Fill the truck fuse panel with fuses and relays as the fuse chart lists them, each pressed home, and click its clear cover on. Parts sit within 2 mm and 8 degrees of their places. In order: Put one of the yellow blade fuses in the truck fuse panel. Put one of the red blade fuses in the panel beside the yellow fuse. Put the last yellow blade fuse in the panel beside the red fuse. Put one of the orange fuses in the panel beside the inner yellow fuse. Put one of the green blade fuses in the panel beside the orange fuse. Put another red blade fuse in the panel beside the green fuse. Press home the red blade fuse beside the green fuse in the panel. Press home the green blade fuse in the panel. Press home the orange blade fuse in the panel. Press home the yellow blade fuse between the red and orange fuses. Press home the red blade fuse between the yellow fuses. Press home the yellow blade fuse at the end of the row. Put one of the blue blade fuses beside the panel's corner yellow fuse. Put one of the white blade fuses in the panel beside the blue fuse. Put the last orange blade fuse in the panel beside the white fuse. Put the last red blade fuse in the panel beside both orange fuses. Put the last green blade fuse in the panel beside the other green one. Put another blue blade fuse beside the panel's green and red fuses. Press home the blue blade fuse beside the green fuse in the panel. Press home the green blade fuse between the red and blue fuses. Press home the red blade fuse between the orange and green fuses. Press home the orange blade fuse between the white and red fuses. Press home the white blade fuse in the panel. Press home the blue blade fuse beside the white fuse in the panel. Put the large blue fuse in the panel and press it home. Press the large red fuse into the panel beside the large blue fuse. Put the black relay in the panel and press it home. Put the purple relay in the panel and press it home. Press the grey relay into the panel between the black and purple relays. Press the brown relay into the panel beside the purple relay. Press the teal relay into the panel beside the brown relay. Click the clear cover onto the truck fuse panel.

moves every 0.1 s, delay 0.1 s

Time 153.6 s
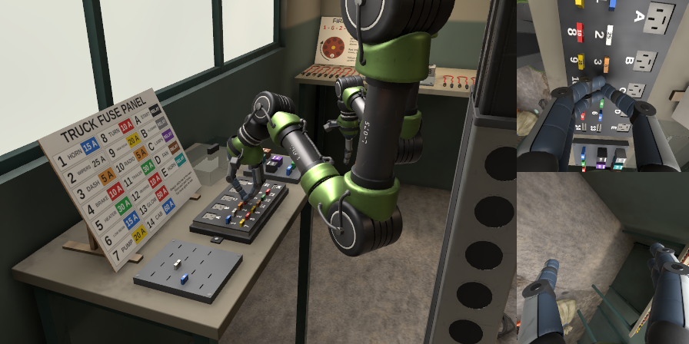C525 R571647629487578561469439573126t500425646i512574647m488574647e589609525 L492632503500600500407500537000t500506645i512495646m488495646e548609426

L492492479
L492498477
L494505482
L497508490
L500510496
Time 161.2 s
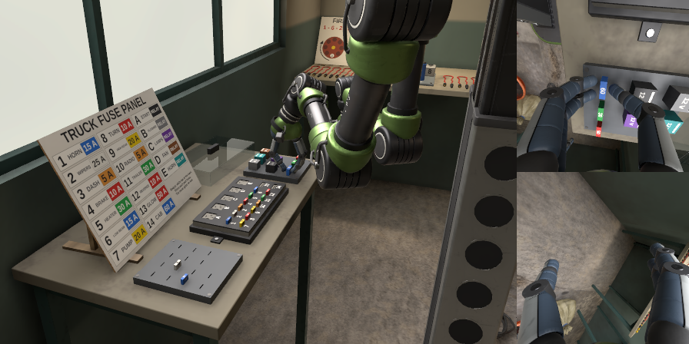C525 R571647630487578561469439573126t500425646i512574647m488574647e589609525 L523637555510599496407511536014t500516646i512484647m488484646e544598467

Lt500494500i500505500m500505500
Lt500494500i500505500m500505500
Lt500500499i500501500m500502500
Lt500491495i500507497m500506497
Lt500482490i500514493m500513494
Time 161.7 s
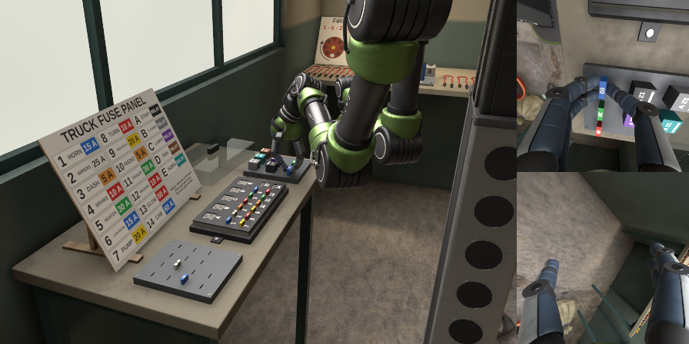C525 R571647630487578561469439573126t500425646i512574647m488574647e589609525 L522637555510599496407511536006t500512646i512488647m488488647e544598467

Lt500475486i500519490m500518491
Lt500477488i500518492
hold
hold
L501497499i500518491
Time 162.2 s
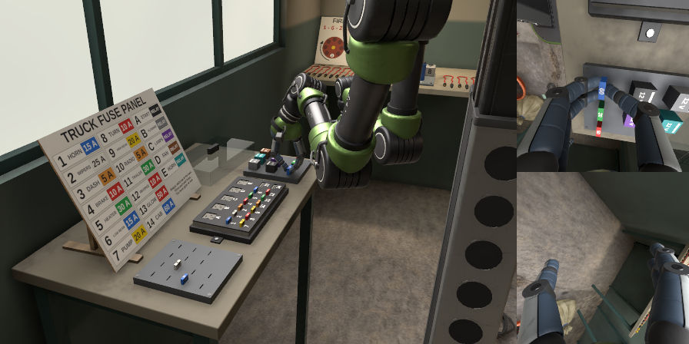C525 R571647630487578561469439573126t500425646i512574647m488574647e589609525 L522637555510599496407511536003t500509644i512490646m488489646e544598467

L501495499
L501492499
L500490499
L500487499
L500485498
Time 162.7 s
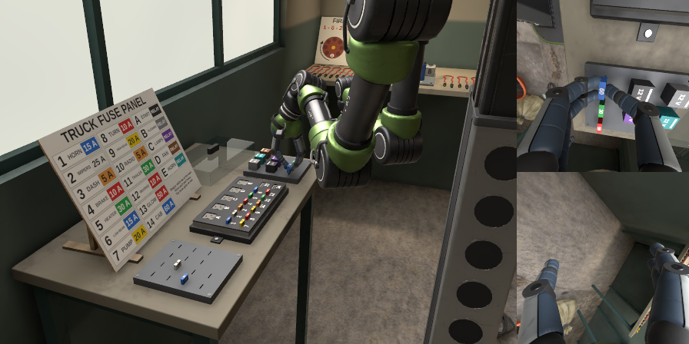C525 R571647630487578561469439573126t500425646i512574647m488574647e589609525 L523635555510599496407511536003t500509644i512490646m488489646e544597467

L498483493
L495482486
L490486474
L485491462499500499500
L480496452
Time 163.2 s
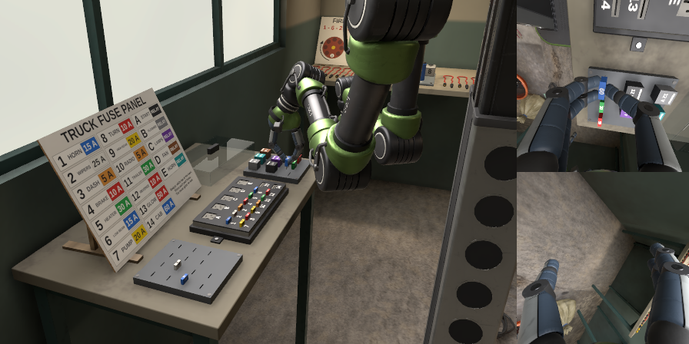C525 R571647630487578561469439573126t500425646i512574647m488574647e589609525 L520628550510599496407511536003t500509644i512490646m488489646e543598466

L478498448
L480501451
L483503458
L488506470
L493508481
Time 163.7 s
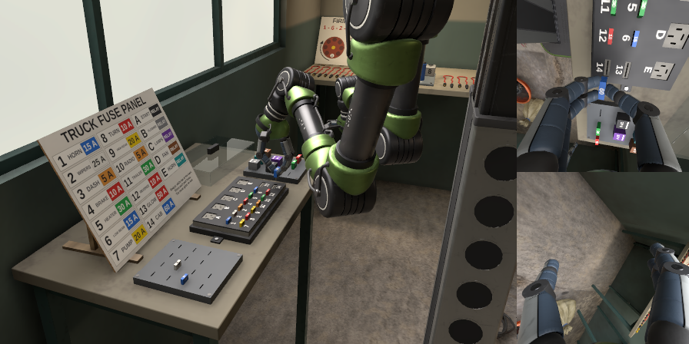C525 R571647629487578561469439573126t500425646i512574647m488574647e589609525 L512628530511599496408512536003t500509644i512490646m488489646e542604451

hold
L499503496
L500501498
hold
hold
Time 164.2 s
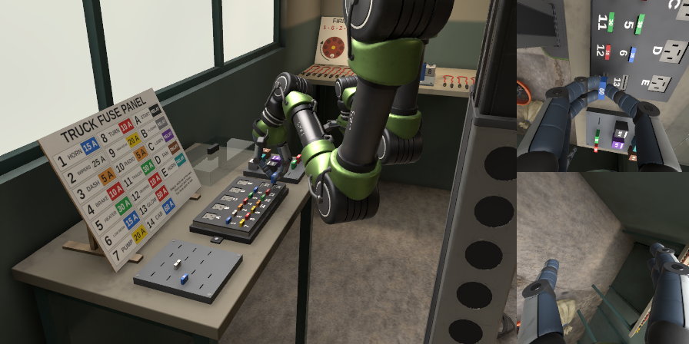C525 R571647630487578561469439573126t500425646i512574647m488574647e589609525 L510630527511599495408512536003t500509644i512490646m488489646e543605446

hold
L500502499500499498500t500479489m500518491
L499506499500499497500
L499509499
L500510499500499499500
L501511499
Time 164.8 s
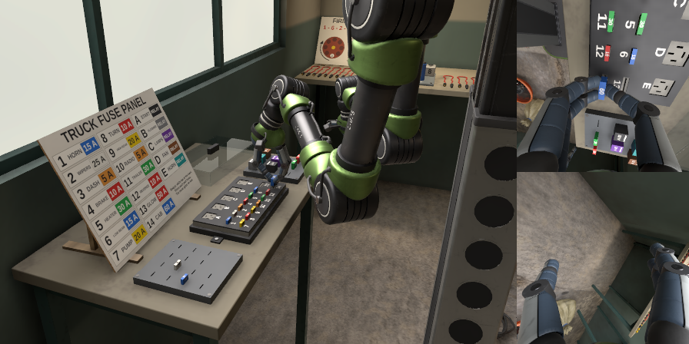C525 R571647630487578561469439573126t500425646i512574647m488574647e589609525 L510633527514599495408514535003t500510644i512490646m488490646e542605446

L501513498
L501513498
L501513498
hold
Lt500478488i500518492m500517492
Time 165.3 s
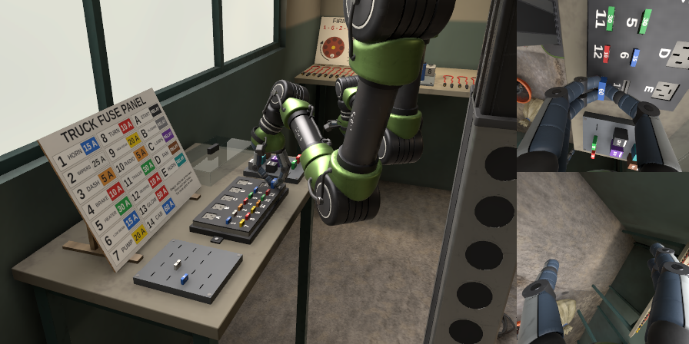C525 R571647629487578561469439573126t500425646i512574647m488574647e589609525 L510635527513599496407514535003t500509644i512489646m488489646e543606446

hold
hold
L501504498
L501500498t500484493i500514495m500514495
L501499498t500494498i500505499m500505499
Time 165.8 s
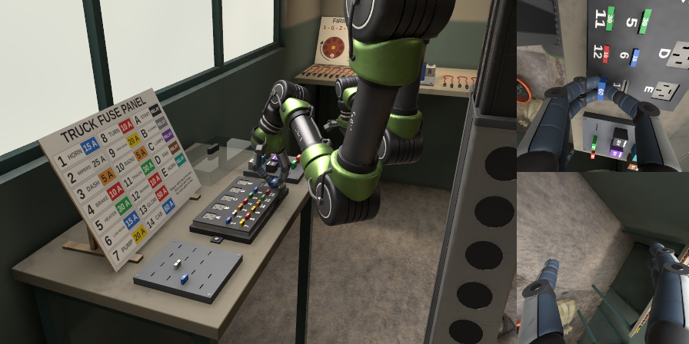C525 R571647629487578561469439573126t500425646i512574647m488574647e589609525 L510635527513599496407514535003t500508644i512489646m488489645e543606446

Lt500501500i500499500m500499500
Lt500502500i500498500m500498500
Lt500501499
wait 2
L501499499m500501500
L501498499
L501493499
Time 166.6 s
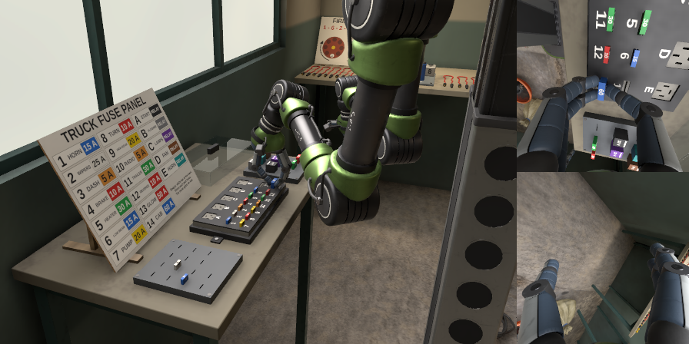C525 R571647630487578561469439573126t500425646i512574647m488574647e589609525 L510635527514599495407514535008t500511644i512487646m488486646e543606446

L501487500t500501500i500498500m500499500
L503480505t500502500
L506476512
L511481526t500503501i500498500m500498500
L517488539t500504501m500498500
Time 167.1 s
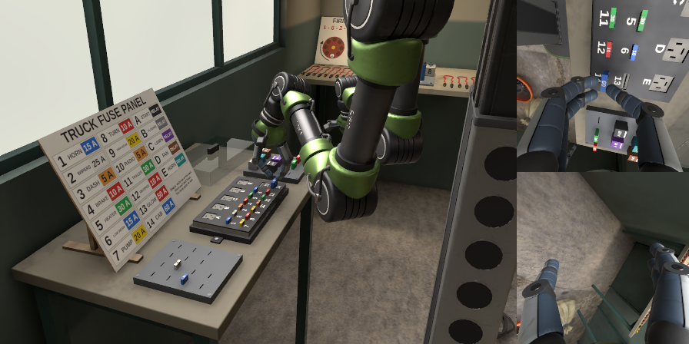C525 R571647629487578561469439573126t500425646i512574647m488574647e589609525 L511629529514599495407514535011t500513644i512485646m488486646e542605449

L522495550500501501500t500504501m500498500
L524497556t500503501i500499500
L526499559
L527499559501500501500m500499500
L527499559
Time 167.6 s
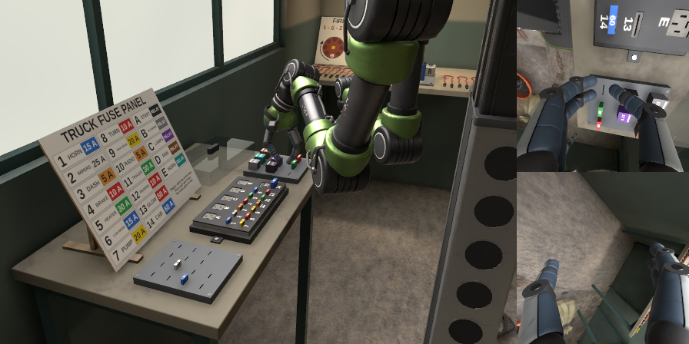C525 R571647630487578561469439573126t500425646i512574647m488574647e589609525 L519627550513599495408514536017t500518645i512483646m488484646e542598466

L526499557502500502500
L522502551
L518506541
L512515527
L507522514
